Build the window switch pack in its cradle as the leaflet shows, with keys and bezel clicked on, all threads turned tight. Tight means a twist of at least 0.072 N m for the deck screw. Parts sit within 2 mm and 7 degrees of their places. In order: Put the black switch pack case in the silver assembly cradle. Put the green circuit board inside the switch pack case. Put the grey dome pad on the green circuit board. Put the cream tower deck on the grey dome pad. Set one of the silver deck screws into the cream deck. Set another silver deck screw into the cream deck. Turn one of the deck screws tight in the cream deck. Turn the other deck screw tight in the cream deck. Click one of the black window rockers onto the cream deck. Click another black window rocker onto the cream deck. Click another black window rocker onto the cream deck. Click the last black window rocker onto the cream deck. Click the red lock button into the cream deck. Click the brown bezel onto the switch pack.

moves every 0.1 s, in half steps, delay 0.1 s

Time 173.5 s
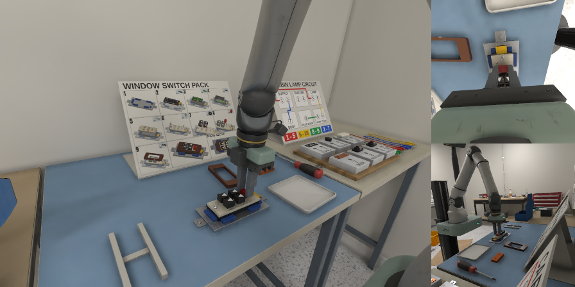C521 R524576366500600501556500417021e534442317

R500500498498500500510
R500500498498500500507
hold
hold
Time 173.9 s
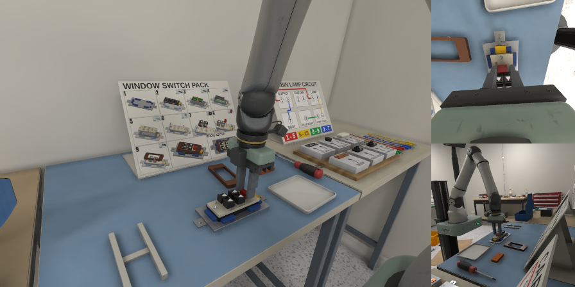C521 R524576366500600500556500417028e534442318

R500498500
R500484500
R500468502
R499468506500492500500
R497478514500484500540
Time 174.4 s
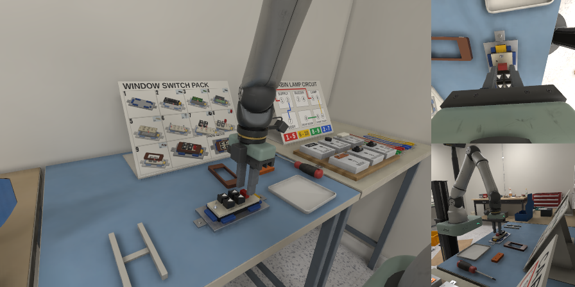C521 R524572366500600500557500418028e536439314

R492490531500468500540
R487498544500450500534
R482502560500432500500
R481500568500422500500
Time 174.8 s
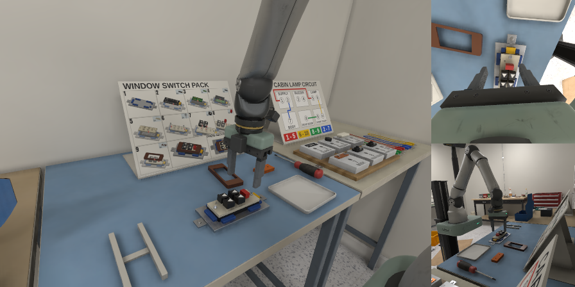C521 R522570374500600500579500439071e536442320

R480500571500418500500
R477500573500416500500
R477502573500416500500
R480504569500420502500
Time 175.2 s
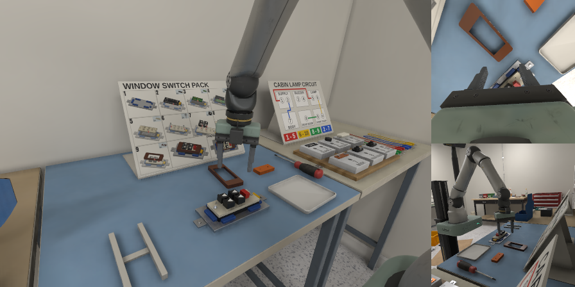C521 R517570392501600500600499505071e538447331

R484514560502434502500
R487524546502448500500
R491534527500466500500
R495540513500484500500
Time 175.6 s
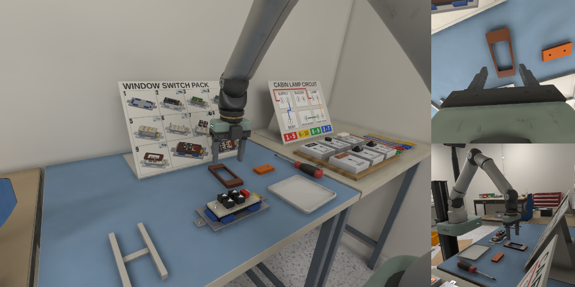C521 R514575402500600500590500544071e538454341

R499532506502494500500
R500520502
hold
R500502500
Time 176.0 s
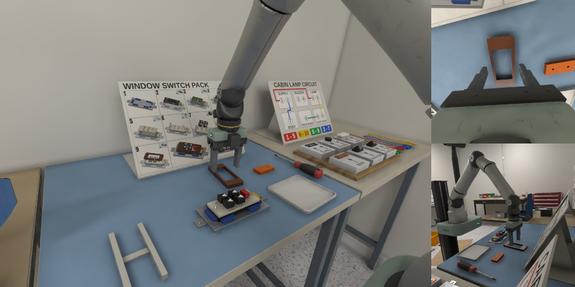C521 R514580403500600500588500547071e538457343

hold
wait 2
R498504500
R498512500498500502500
R498520502
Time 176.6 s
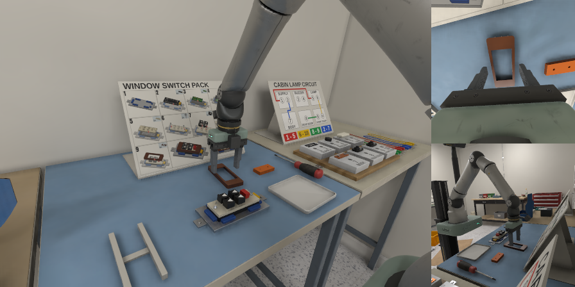C521 R513580403500600500588500547071e538458344

R500522502
R500520498
R500514498
hold
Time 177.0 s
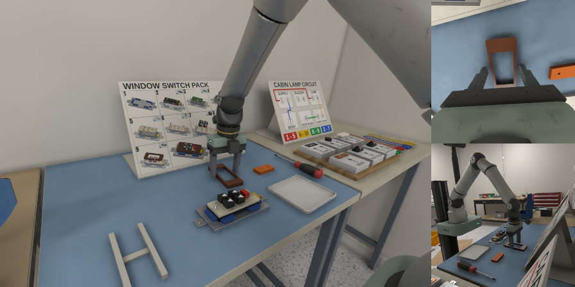C521 R513585403500600499588501547071e537460346

R500502500
R500500500500500500475
hold
hold
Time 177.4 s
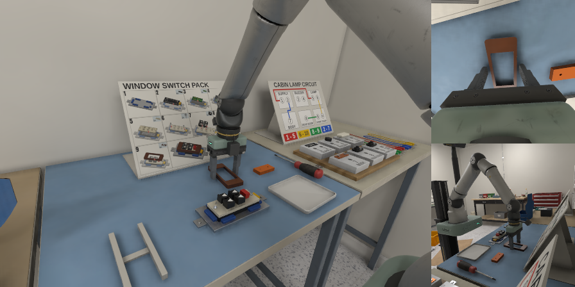C521 R513585403500600499588501547056e537460346

hold
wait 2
R500476500
R500450500500502500500
R501436494500508500500
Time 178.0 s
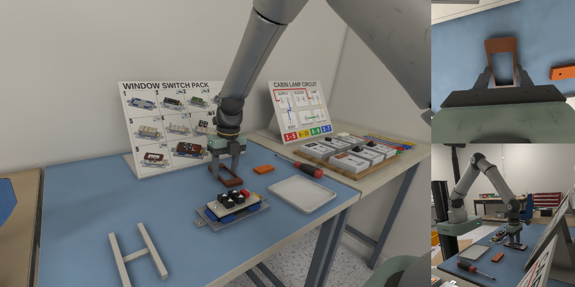C521 R513580403499600500589501546056e538457344

R503438486500514500500
R504460470500530498500
R505484452500548498500
R504498438500564500500
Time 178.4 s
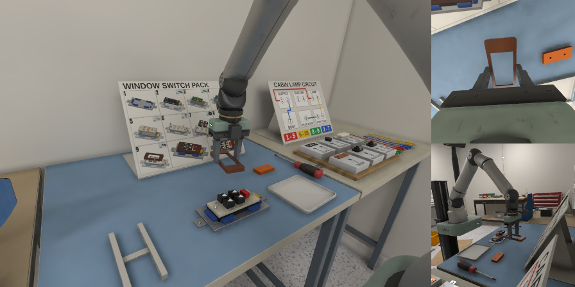C521 R514571396500600500597500525056e538450335

R508500426500576500500
R510500420498580500500
R508500420498582500500
R508500420500582500500
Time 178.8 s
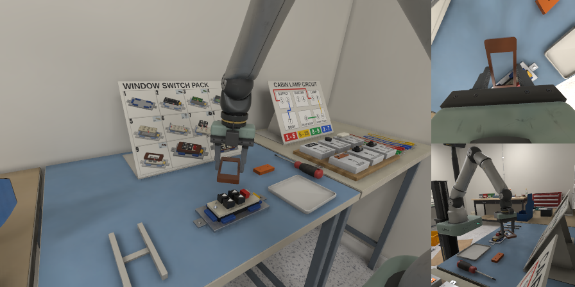C521 R516571379500600500594500465056e535444324

R507500422500578500500
R507502432500568500500
R507504446498556500500
R505504464498538500500
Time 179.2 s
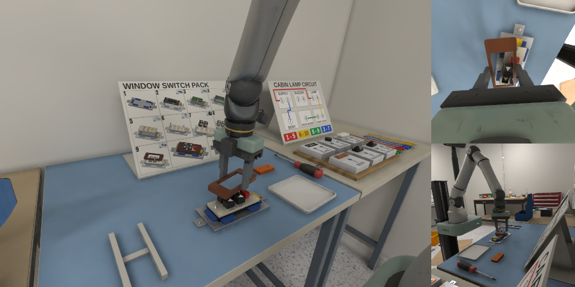C521 R517571366499600500567501426056e534440313

R502506480500520500500
R502504492500508500500
R498502498
hold
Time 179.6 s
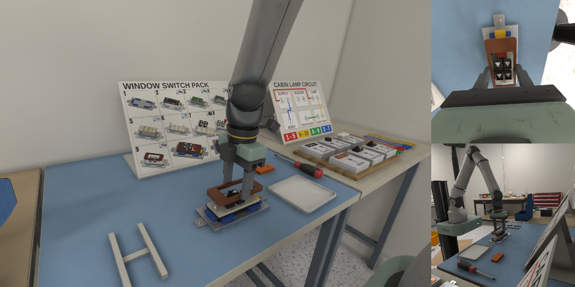C521 R518572362499600500556500417056e534440312

R500502500500500500500
hold
R500500500
hold
